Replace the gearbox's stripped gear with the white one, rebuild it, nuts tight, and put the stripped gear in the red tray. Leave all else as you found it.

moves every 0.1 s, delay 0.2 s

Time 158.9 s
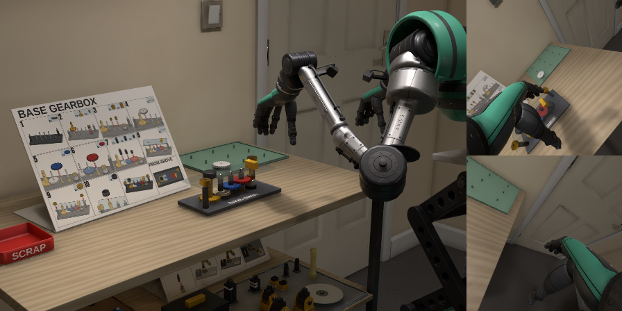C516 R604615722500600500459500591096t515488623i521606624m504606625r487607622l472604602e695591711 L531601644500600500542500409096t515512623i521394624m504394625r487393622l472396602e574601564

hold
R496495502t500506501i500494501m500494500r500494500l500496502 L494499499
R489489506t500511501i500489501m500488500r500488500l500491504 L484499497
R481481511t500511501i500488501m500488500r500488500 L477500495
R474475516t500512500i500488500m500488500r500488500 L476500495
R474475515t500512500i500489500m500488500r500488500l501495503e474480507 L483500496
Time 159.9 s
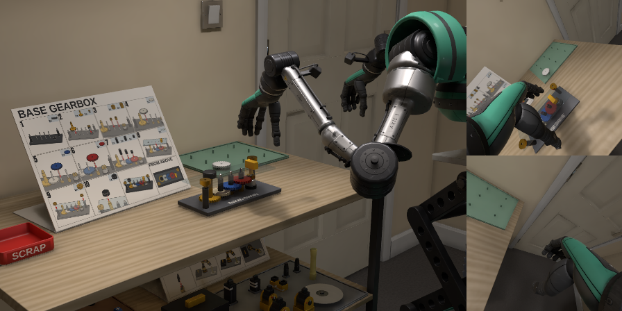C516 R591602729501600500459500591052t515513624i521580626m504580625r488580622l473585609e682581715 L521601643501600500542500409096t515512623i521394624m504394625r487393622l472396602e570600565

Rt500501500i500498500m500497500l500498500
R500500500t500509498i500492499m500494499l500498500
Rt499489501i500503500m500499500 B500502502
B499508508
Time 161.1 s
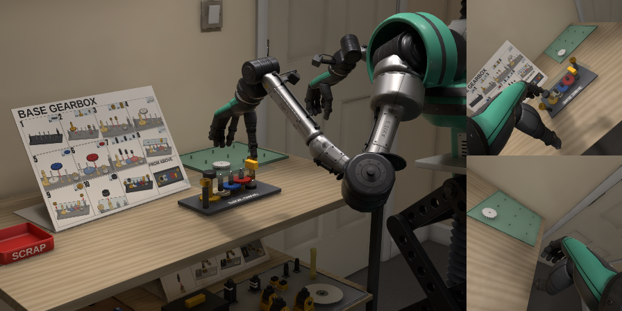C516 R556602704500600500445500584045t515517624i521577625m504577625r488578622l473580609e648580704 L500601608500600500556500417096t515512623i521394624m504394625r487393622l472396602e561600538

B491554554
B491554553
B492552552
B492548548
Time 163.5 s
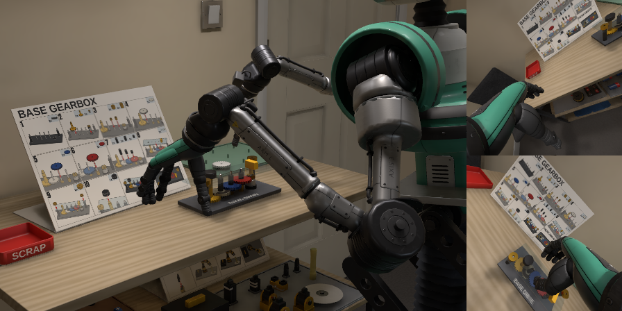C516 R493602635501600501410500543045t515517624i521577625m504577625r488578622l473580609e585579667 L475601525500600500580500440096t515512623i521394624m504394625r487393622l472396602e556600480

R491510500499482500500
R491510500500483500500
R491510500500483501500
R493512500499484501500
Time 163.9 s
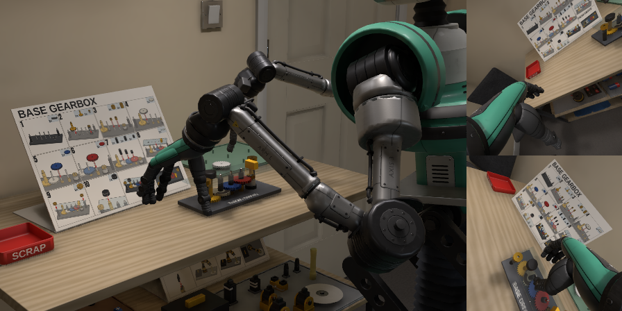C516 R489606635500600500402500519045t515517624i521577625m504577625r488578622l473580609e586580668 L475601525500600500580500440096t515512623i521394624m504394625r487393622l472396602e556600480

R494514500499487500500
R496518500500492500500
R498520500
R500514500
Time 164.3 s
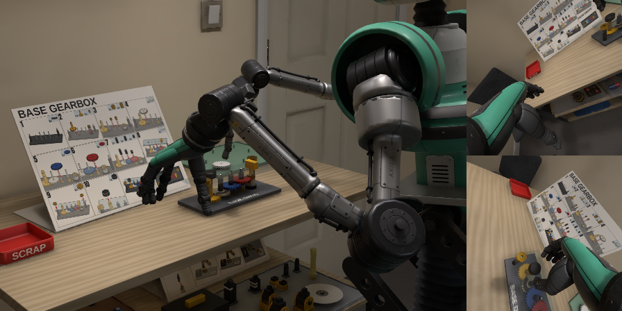C516 R486612635501600500400501501045t515517624i521577625m504577625r488578622l473580609e587581668 L475601525500600500580500440096t515512623i521394624m504394625r487393622l472396602e556600480

hold
R500500500
hold
R499501500
R497505501
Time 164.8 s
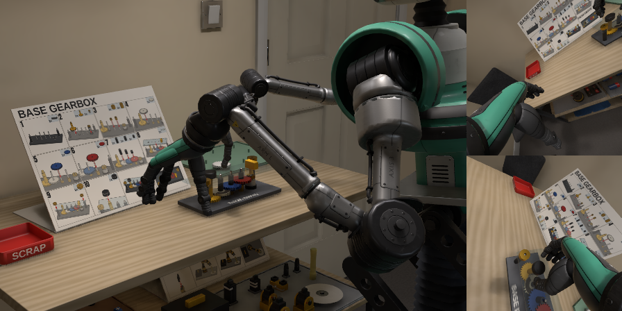C516 R486616635500600500400500500045t515517624i521577625m504577625r488578622l473580609e588583667 L475601525500600500580500440096t515512623i521394624m504394625r487393622l472396602e556600480

R496510502e499500499
R497513502e501501500
R499513501
hold
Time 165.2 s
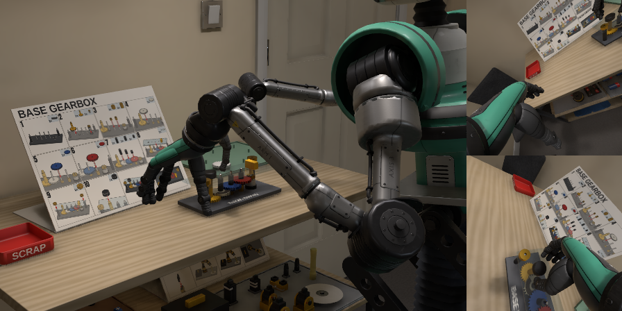C516 R485620635500600500400500500045t515517624i521577625m504577625r488578622l473580609e587583667 L475601525500600500580500440096t515512623i521394624m504394625r487393622l472396602e556600480

R500502500
hold
Rt500505500i500495500m500496500r500495500l500496500
hold
Rm500496500r500495500
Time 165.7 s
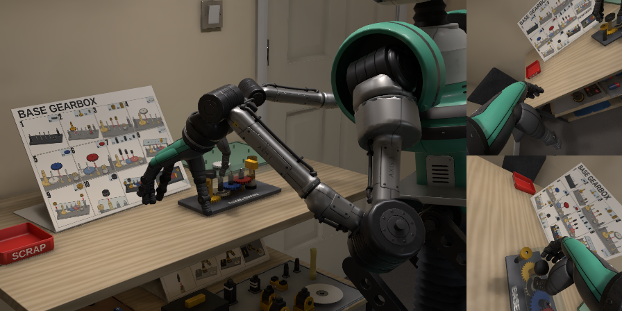C516 R485622636500600500400500500041t515519624i521574625m504575625r488576622l473578609e588584667 L475601525500600500580500440096t515512623i521394624m504394625r487393622l472396602e556600480

Rt500504500i500496500m500496500r500495500l500496500
Ri500496500m500496500r500495500
Rt500503500i500496500m500496500r500495500l500496500
Rt500503500i500496500m500496500r500495500l500496500
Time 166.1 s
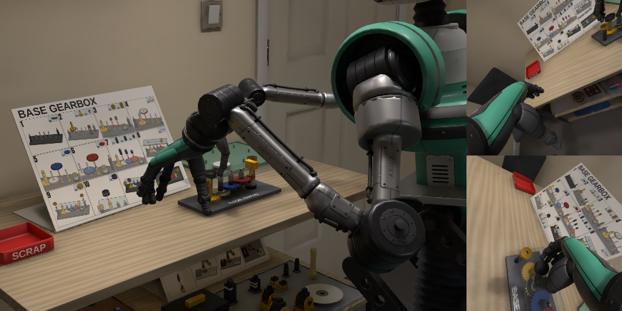C516 R485622636500600500400500500033t515523624i521570625m504570625r488570622l473574609e588584667 L475601525500600500580500440096t515512623i521394624m504394625r487393622l472396602e556600480

Rt500500501i500495500m500496500r500495500l500496500
Rt500499500i500501500m500496500r500495500l500495500
Rt501514497i500494498m500498499r500497500l500495500
Rt503529491i499487496m500495498r500499500
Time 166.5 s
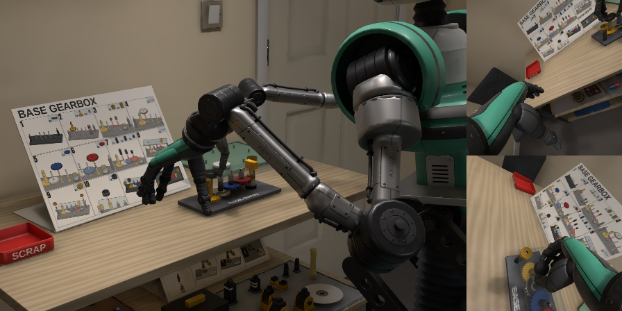C516 R485622636500600500400500500030t515522625i521567626m504567625r488564622l473569609e588584667 L475601525500600500580500440096t515512623i521394624m504394625r487393622l472396602e556600480

Rt503531489i499485495m500494497
R500498500t502525492i499486496
R500494500t502526491i499483495m501490497r500499500l500498500
R500489500
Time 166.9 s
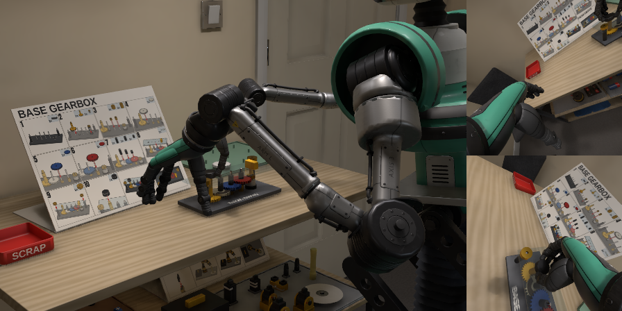C516 R485622636500600500400500500025t516528624i521568625m503568625r488563622l473565610e588584667 L475601525500600500580500440096t515512623i521394624m504394625r487393622l472396602e556600480

R500484500t502527491i500482495
R500484500t502531488i500481494m501489496r500499500
R501493500i499480494
R500499500t503532487i498480493m500488496
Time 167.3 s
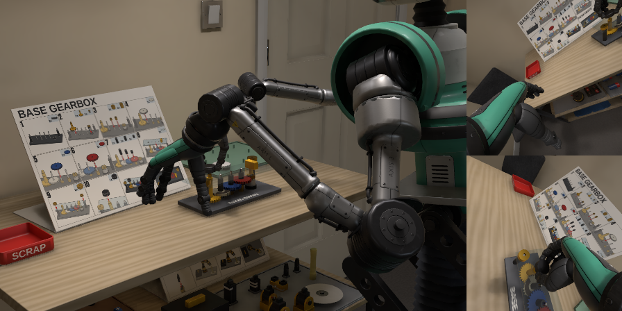C516 R485617636500600500400500500025t515527624i522567625m504568625r488562622l472564609e587582667 L475601525500600500580500440096t515512623i521394624m504394625r487393622l472396602e556600480

R500500500
Rt504533486
R502497498500502500500t504534486i499478492m501487495
R505491495500504500500t504534485
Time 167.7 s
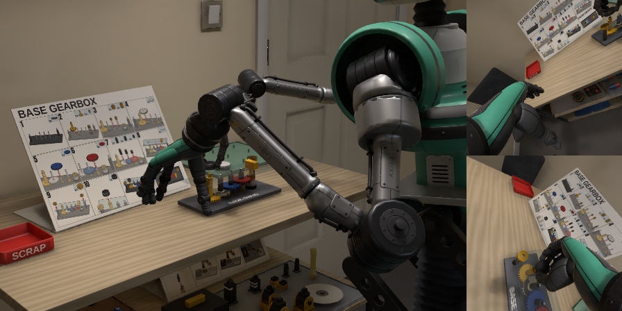C516 R485616636500600500400500500025t515528624i521567625m503568625r488561622l472564609e587582667 L475601525500600500580500440096t515512623i521394624m504394625r487393622l472396602e556600480

R511489490500508500500
R517492484500513500500
R522498479500517500500
R524499477500518500500
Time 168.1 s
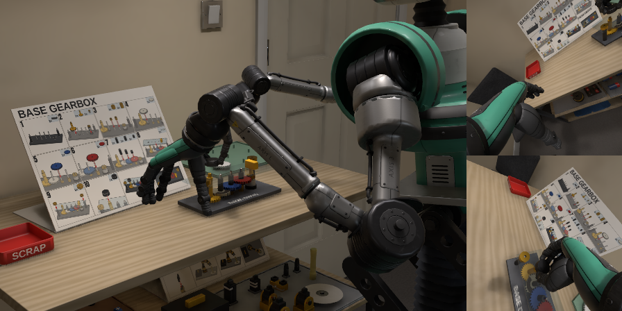C516 R490613630500600500401500515025t515528624i521567625m503568625r488561622l472564609e588583667 L475601525500600500580500440096t515512623i521394624m504394625r487393622l472396602e556600480

R523500477500518500500
R520503479500518499500
R518508481500516499500e496507490
R515514485500513499500
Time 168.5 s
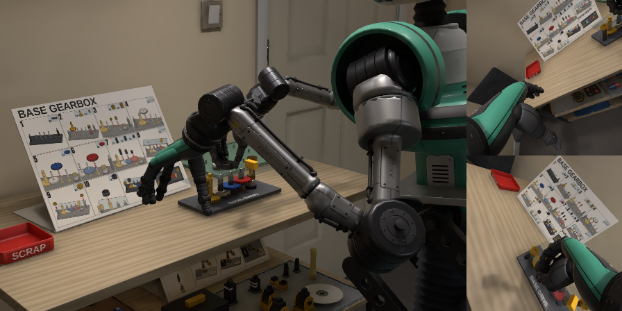C516 R499614622500600500408500539025t515528624i521567625m503568625r488561622l472564609e588587664 L475601525500600500580500440096t515512623i521394624m504394625r487393622l472396602e556600480

R512521488500508499500
R508529493
R504534496
R501536499
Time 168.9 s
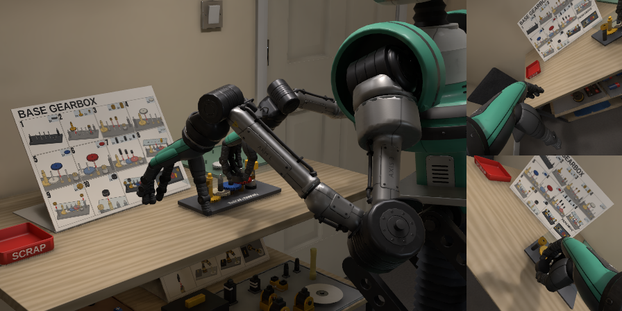C516 R503624617500600500412500548025t515528624i521567625m503568625r488561622l472564609e588591661 L475601525500600500580500440096t515512623i521394624m504394625r487393622l472396602e556600480

R500533500
R500529500
R500521499e504504499
hold
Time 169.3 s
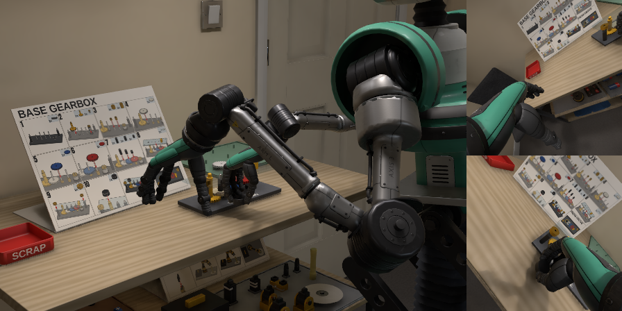C516 R503636617501600500412501548025t515528624i521567625m503568625r488561622l472564609e592596659 L475601525500600500580500440096t515512623i521394624m504394625r487393622l472396602e556600480

R500502500
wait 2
R501503500t503533486m502486494
R501506500500500501500
R501508500
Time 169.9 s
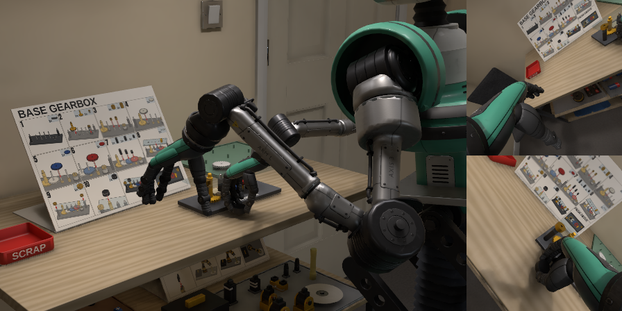C516 R503639617500600500412500548025t515528624i521567625m503568625r488561622l472564609e592596659 L475601525500600500580500440096t515512623i521394624m504394625r487393622l472396602e556600480

R501507500t502526491i499483495m500489496
R501505500t501509498i500494499m500496499
Rt500499500i500501500m500501500r500501500l500501500
Rt500499500i500502500r500502500l500502500
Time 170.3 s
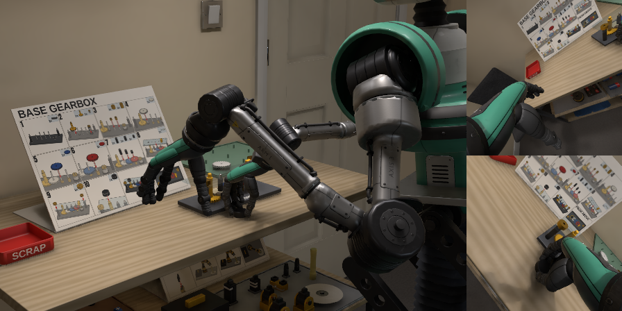C516 R504641617499600500412499548026t515527624i521567626m504568625r488561622l472564609e593597658 L475601525500600500580500440096t515512623i521394624m504394625r487393622l472396602e556600480

Rt500499500i500502500m500502500r500503500l500503500
Rt500499500i500503500m500503500r500503500l500503500
Rt500494500i500506500m500506500r500507500l500507500
Rt500489500i499511500m500511500r500512500l500513500
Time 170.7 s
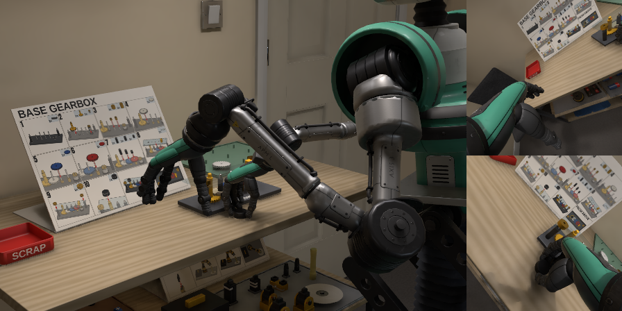C516 R504641617499600500412499548030t515525624i521569625m504570625r488564622l472566610e593597659 L475601525500600500580500440096t515512623i521394624m504394625r487393622l472396602e556600480

Rt501487500i499512500m500511500r500512500l500512500
Rt501489500i499510500m500510500
Rm500509500
Rt500498500
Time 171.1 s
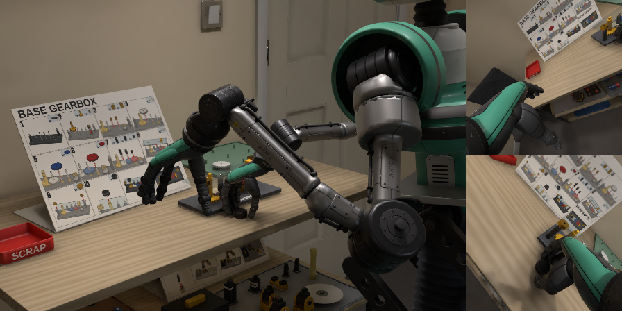C516 R504641617499600500412499548048t515515624i521579625m504577625r488576622l472579610e593597658 L475601525500600500580500440096t515512623i521394624m504394625r487393622l472396602e556600480

Rt500503501i501501500m500503501
Rt500516499i501494500m500499501
Rt501530495i500486499m500494500
Rt503541488i499479497m500491498
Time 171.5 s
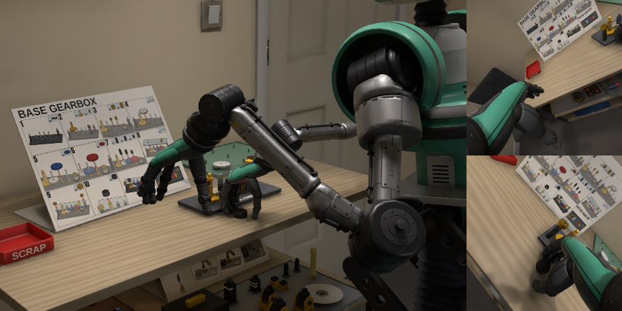C516 R504641617499600500412499548051t515514625i521582625m504578625r488578622l472580610e593597658 L475601525500600500580500440096t515512623i521394624m504394625r487393622l472396602e556600480

R500499501t500492501i500501500m500501500
R500488501t499481503m500503501
R500475501t498478503i501505501m500503501
R500464500t499489501
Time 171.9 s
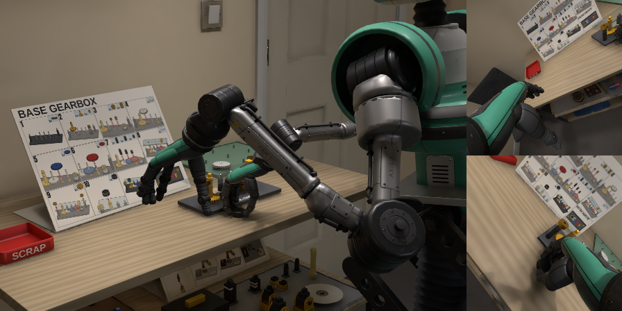C516 R504638617499600500412500548042t515520624i521577625m504577625r488577622l472580610e593597659 L475601525500600500580500440096t515512623i521394624m504394625r487393622l472396602e556600480

R500460501t500499500i500501500m500500499e490487505
R500463500t500503500i500499500m500499500e490487505
R500470500e491489503
R501482500i500499500
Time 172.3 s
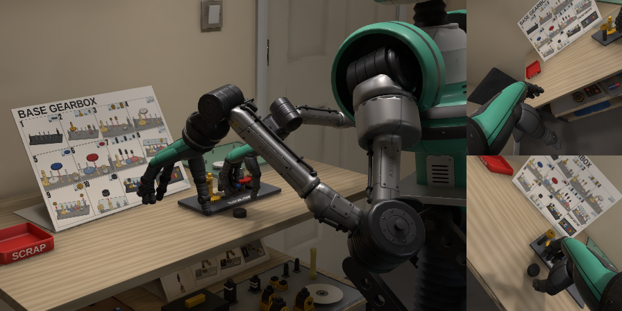C516 R504625617499600500412499548048t515514625i521578626m504577625r488578622l472580610e590592661 L475601525500600500580500440096t515512623i521394624m504394625r487393622l472396602e556600480

hold
hold
hold
Ri499501500m500500499
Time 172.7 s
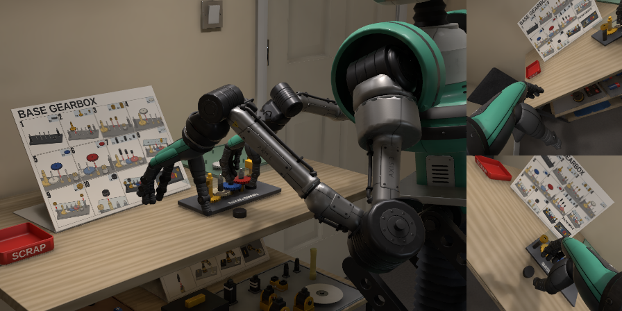C516 R504620617499600500412500548046t515516625i521577626m504577626r488578622l472580610e589591661 L475601525500600500580500440096t515512623i521394624m504394625r487393622l472396602e556600480

Rt500494501i498508501m500490495r500494498l500499500
Rt500484501i497519501m501477480r501477487l503484497
Rt500476499i495523499m502470462r502466467l506465482
Rt501478497i496520497m502477458r502471453l506461460
Rm501490470r502485462l503476457
Rt500494498l501494469
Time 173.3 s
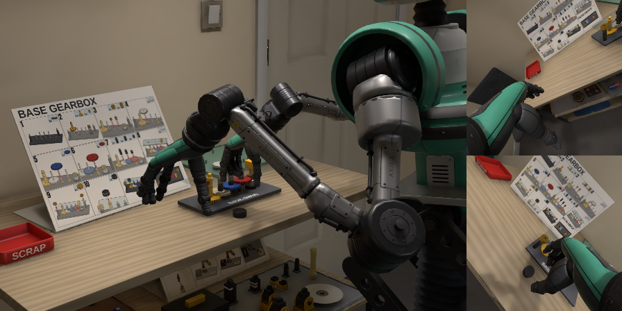C516 R504621617499600500412500548065t515494625i516601625m506546589r489543590l478545592e589591661 L475601525500600500580500440096t515512623i521394624m504394625r487393622l472396602e556600480

Rm500500495r500499495
Rr500500495l500501495
Rr500501496
R497497500t500510502i499496501
